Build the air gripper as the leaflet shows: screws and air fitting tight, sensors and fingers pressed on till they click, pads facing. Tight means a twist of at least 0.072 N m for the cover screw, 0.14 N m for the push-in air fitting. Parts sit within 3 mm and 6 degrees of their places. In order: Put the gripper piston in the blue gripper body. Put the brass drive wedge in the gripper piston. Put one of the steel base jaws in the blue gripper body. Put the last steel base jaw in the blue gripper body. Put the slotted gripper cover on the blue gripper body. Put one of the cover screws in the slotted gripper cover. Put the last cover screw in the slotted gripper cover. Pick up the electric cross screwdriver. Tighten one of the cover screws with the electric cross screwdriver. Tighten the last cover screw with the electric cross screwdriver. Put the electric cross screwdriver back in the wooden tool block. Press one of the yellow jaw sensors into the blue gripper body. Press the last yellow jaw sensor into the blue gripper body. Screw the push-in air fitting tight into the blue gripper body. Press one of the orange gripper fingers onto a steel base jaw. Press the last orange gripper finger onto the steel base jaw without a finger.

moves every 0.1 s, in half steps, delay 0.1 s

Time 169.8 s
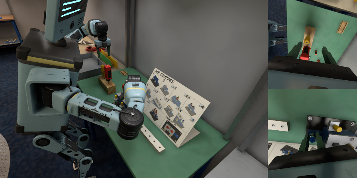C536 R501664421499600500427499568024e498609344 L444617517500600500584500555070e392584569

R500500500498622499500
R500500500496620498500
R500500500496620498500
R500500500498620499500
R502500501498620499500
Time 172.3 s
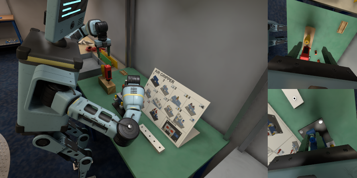C536 R501665421499600500404499473024e494625346 L444617517500600500584500555070e392584569

hold
hold
R503500499500500500514
R503500499500498500508
hold
hold
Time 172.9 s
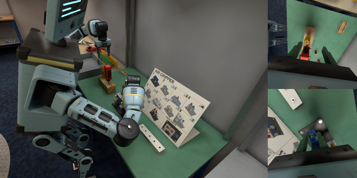C536 R501665421499600500403499475032e494625346 L444617517500600500584500555070e392584569

R499500502500484500500
R499500502500456500500
R500500500500424500500
R500500500502398501500e510462492
R500500500502386501500
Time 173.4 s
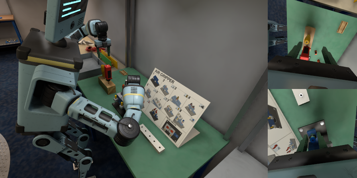C536 R501665421500600499416499446032e494624346 L444617517500600500584500555070e392584569

R501498498502382501500
R498502499502380501500e506482496
R500498500502380501500
R500500500502380501500
R500500500502380501500
